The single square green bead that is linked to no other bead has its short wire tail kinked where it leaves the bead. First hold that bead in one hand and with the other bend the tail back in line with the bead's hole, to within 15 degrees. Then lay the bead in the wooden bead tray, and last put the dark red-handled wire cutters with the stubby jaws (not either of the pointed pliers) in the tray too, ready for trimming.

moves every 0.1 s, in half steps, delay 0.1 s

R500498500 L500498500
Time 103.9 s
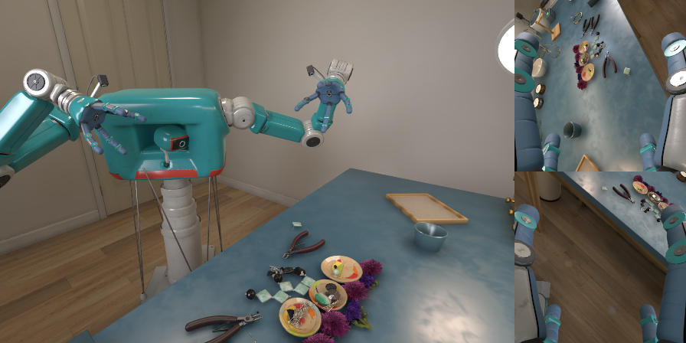C519 R417528402584552485461538416126t500427623i572500623m500572623r428500623e323552400 L548516429458549423412500548126t500573623i573500623m500427623r427500623e558549509

Li502500499r498500499
Li508500496r492500496
Li514500492r486500492
Li519500488r481500488
Li514500491r486500491
Li511500492r489500492
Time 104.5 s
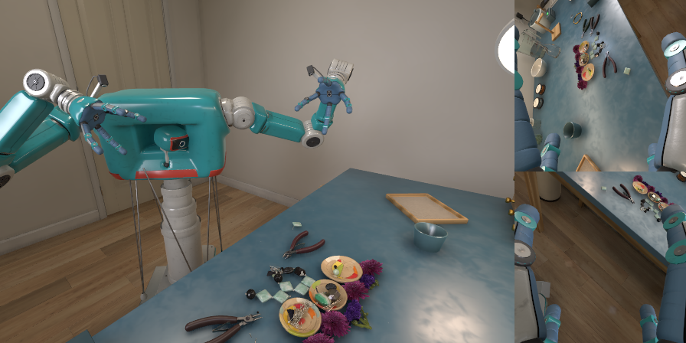C519 R417528402584552485461538416126t500427623i572500623m500572623r428500623e323552400 L548516429458549423412500548126t500573623i590500613m500427623r410500613e558549509

L499498503i505500496r495500496
Li504500497r496500497
Lt500499500m500501500
L498502497501502497500t500491500m500509500
L494510490504506495500t500488500m500512500
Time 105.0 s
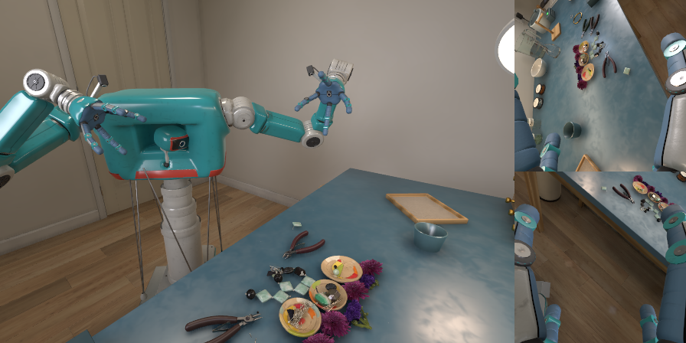C519 R417528402584552485461538416126t500427623i572500623m500572623r428500623e323552400 L548516429458549424412501548126t500570623i597500608m500430623r403500608e558549509

L491518482508510490500t500489500m500511500
L489524476510514486500t500492500m500511500
L486530471511516484500t500494500m500511500
L484534467511516484500t500495500m500511500
L484534467513518483500t500495500m500511500
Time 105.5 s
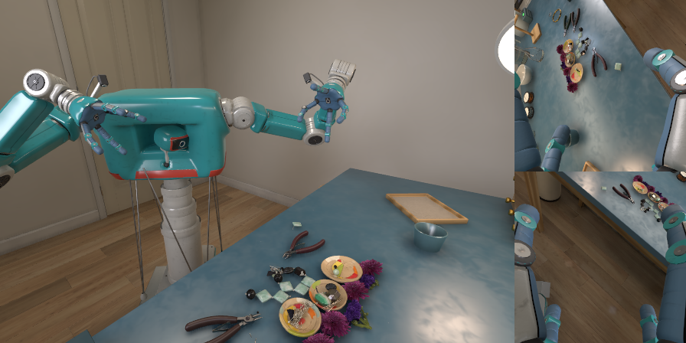C519 R417528402584552485461538416126t500427623i572500623m500572623r428500623e323552400 L544525421456563436421507561092t500555624i597500608m500450623r403500608e560545505

L484534467513518483500t500494500m500511498
L483534466513516483500t500493500m500511495
L483534466513516483500t500492500m500512491
L484534467513518483500t500492499m500512490
L482536469513518483500t500492497m500511493
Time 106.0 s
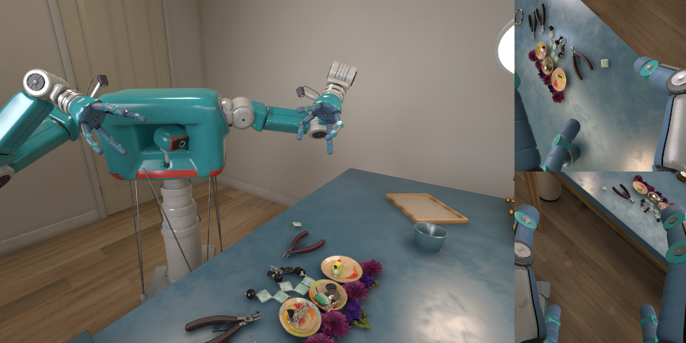C519 R417528402584552485461538416126t500427623i572500623m500572623r428500623e323552400 L539536412458577452434510574062t500544623i597500608m500468614r403500608e564536498

L482534469511518484500t500491494m500510496
L484534467511518484500t500490491m500503498
L484534467513516483500t500489491m500504499e505438471
L484534467513516483500t500490494
L482536469513518483500t500492497
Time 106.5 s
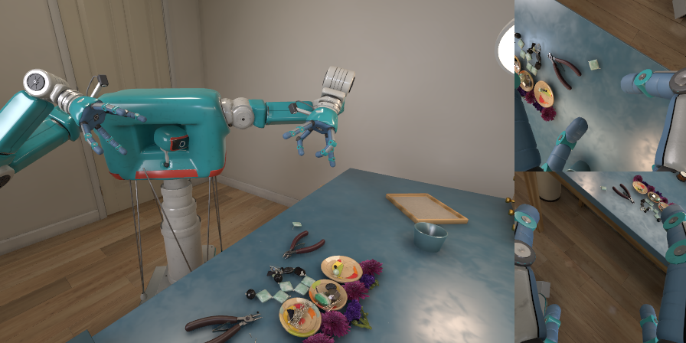C519 R417528402584552485461538416126t500427623i572500623m500572623r428500623e323552400 L535546403465588468449511586039t500528612i597500608m500475611r403500608e565520489

L481536467514518484500t500498501
L490528473512514485500t500502501i498500502m500508496r502500502e471370462
L493524478509510487500t500505500i499500500m500501500r501500500e454366458
L489526479509512487500t500495497m500502499e448392445
L486528474510514486500t500495499i501500499m500497502r499500499e446418430
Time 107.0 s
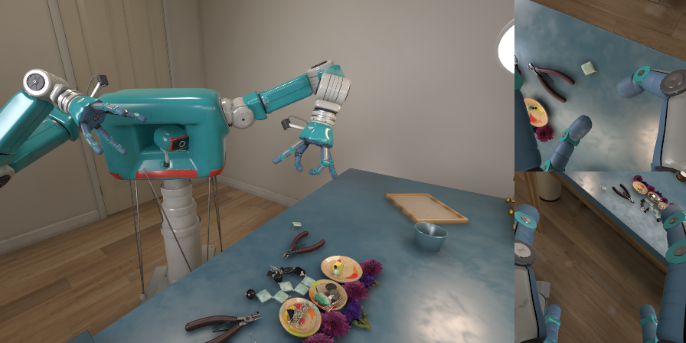C519 R417528402584552485461538416126t500427623i572500623m500572623r428500623e323552400 L531555395474595482463507593034t500526611i594500611m500479610r406500611e556489476

L485530469509516485500t500496499i503500497r497500497e443438422
R499496503 L485536469511516484500i503500497r497500497e447462417
L485538469513516483500i503500497r497500497e457488421
L483542470513518483500i502500498m500499500e464504425
L483544473513518483500i502500498e470516431
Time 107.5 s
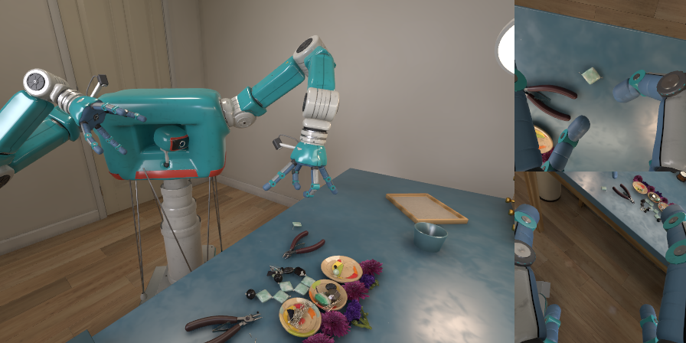C519 R417528402584552485461538416126t500427623i572500623m500572623r428500623e323552400 L528565387487599495477502597034t500524611i594500611m500477611r406500611e543480455

L486546478511516484500e477526438
L492548484509514487500i502500498e482530450
L496544490508512490500i502500498e488528463
L498536497505508492500e497526476
L498524501501504494500i502500498e501518487
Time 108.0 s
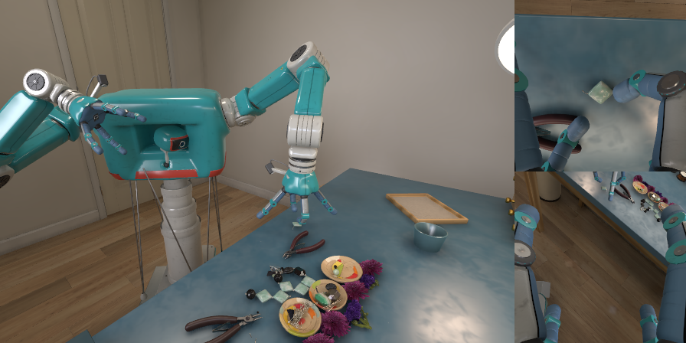C519 R417528402584552485461538416126t500427623i572500623m500572623r428500623e323552400 L525578383498600505489495599034t500524611i592500612m500476611r406500611e538488442

Li502500498
Li504500496
hold
hold
hold
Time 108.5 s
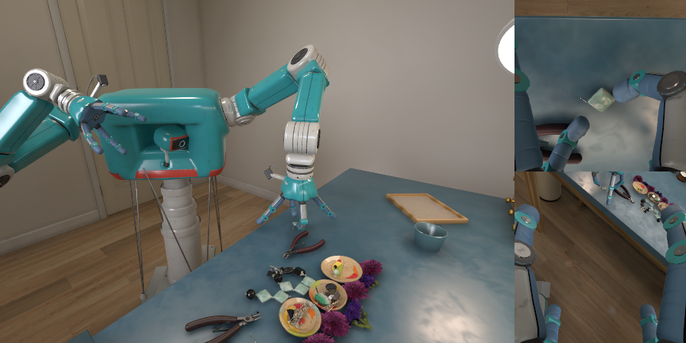C519 R417528402584552485461538416126t500427623i572500623m500572623r428500623e323552400 L525580383500600505490495599034t500524611i592500612m500476611r406500611e538489442

hold
L499494503
hold
hold
L501498502
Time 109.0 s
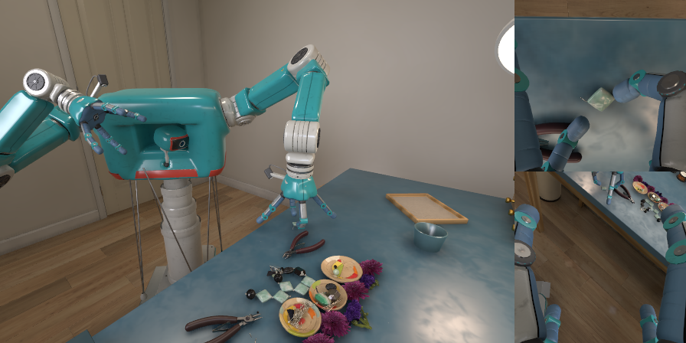C519 R417528403584552485461538416126t500427623i572500623m500572623r428500623e323552400 L525579384500600505490495599034t500524611i592500612m500476611r406500611e538488442

L504504502500502500500
L504512502500504500500
L503514501500504500500
L501512502
L501512502
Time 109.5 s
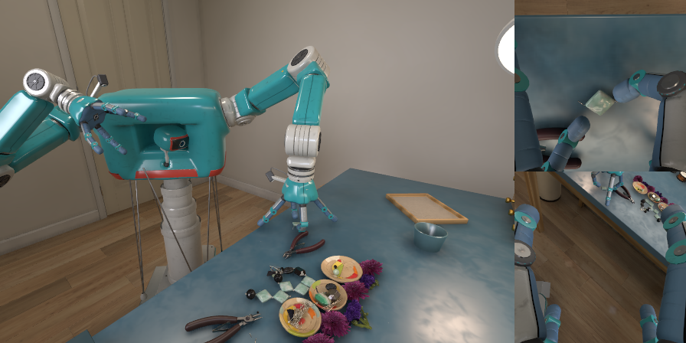C519 R417528403584552485461538416126t500427623i572500623m500572623r428500623e323552400 L526581383500600504492496600033t500524611i592500612m500478610r406500611e539489441

L499514503
L500514504m500498502
Lm500497503
hold
Lm500496504
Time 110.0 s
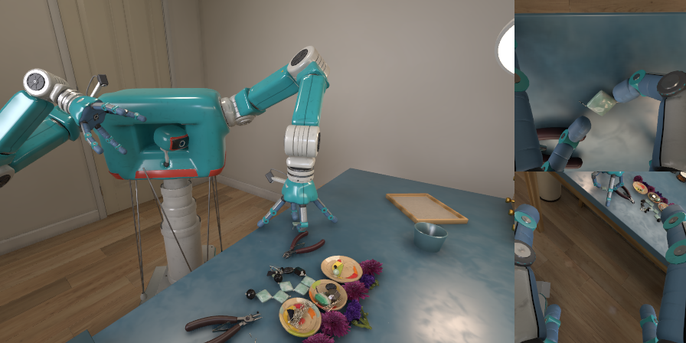C519 R416528403584552485461538416126t500427623i572500623m500572623r428500623e323552400 L526582383500600502492498600032t500524611i592500612m500479609r406500611e539489441

Lt500496500m500500503r498500498
L500510504t500495500m500502502
L500508504t500495500m500503501
L502506506t500496500m500503501
L502504506t500497500m500503501r497500497
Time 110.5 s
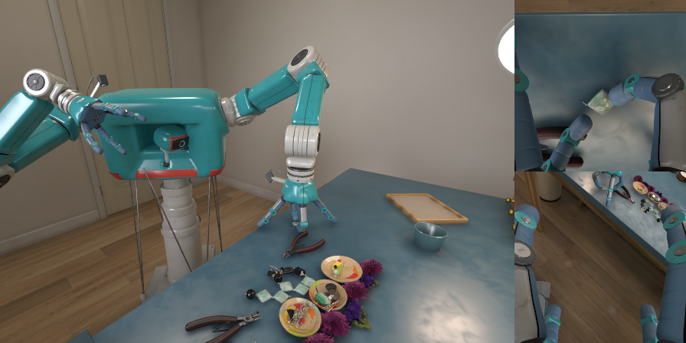C519 R417528403584552485461538416126t500427623i572500623m500572623r428500623e323552400 L526582383500600503492497600024t500518611i592500612m500481610r407500611e539489441

Lt500497500m500504501
Lt500496500m500504501
Lt500496500m500505500
Lt500496500m500505500
L498498501t500498498m500504497
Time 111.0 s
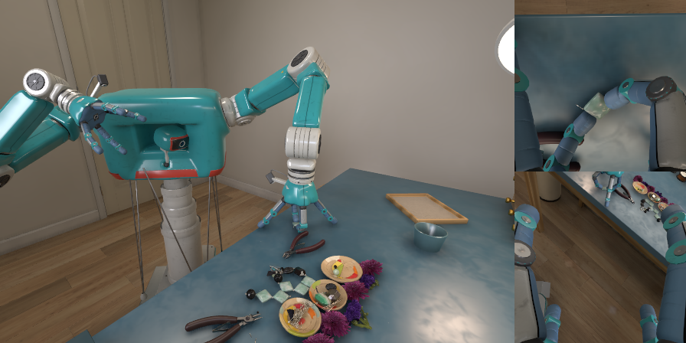C519 R417528403584552485461538416126t500427623i572500623m500572623r428500623e323552400 L526582384500600505492495600015t500514612i592500612m500486612r407500612e538490441

L498502501t500492493i502500498m500513490r499500499
Lt500487488i499500501m500519483r501500501
L501502502t500485487i497500503m500520484r504500503
Lt500484486i496500503m500518488r505500503
Lt500489492i495500504m500513494r505500504
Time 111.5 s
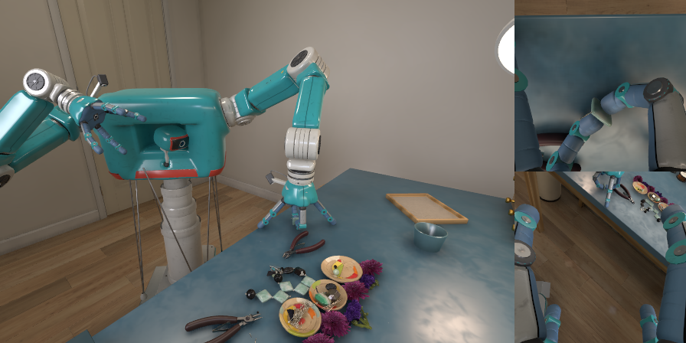C519 R417528403584552485461538416126t500427623i572500623m500572623r428500623e323552400 L526583383500600505492495600002t500510609i592500613m500495604r409500613e538490441

L499502503t500488492i494500504m500513493
Lt500488491m500514491r506500504
Lt500487490i494500504m500516486
Lm500518484
hold
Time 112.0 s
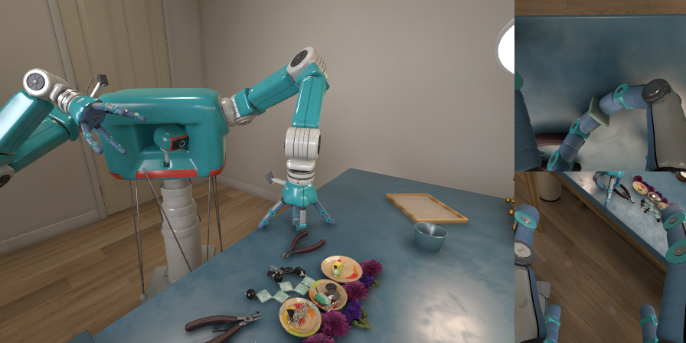C519 R417528403584552485461538416126t500427623i572500623m500572623r428500623e323552400 L526583383500600505492495600001t500509609i590500613m500494607r412500615e538490441

hold
Lm500518482
hold
hold
Lt500488491i507500494r494500496
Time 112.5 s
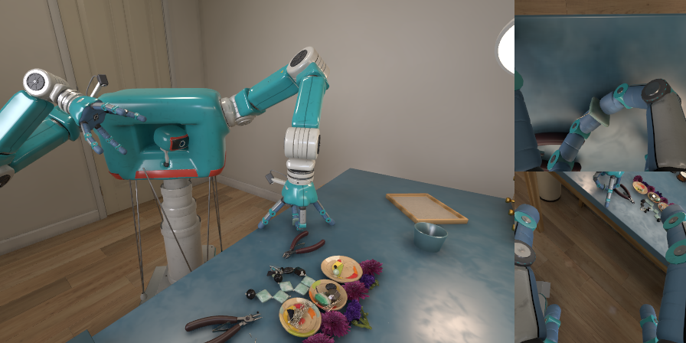C519 R417528403584552485461538416126t500427623i572500623m500572623r428500623e323552400 L526583383500600505492495600001t500509609i590500613m500494608r412500615e538490440

Li511500490r491500493
Li512500489r491500492
Li507500493r490500491
Li499500500r494500494
Li497500503r498500498
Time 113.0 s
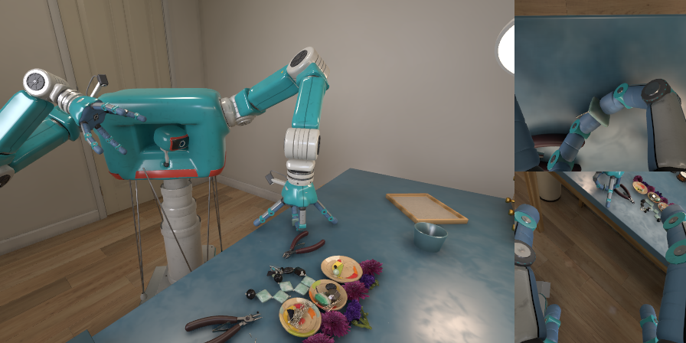C519 R417528403584552485461538416126t500427623i572500623m500572623r428500623e323552400 L526583383500600505492495600001t500509609i600500605m500494607r403500608e538490440

Li497500503r501500501
hold
hold
Re490492499
Re471472499
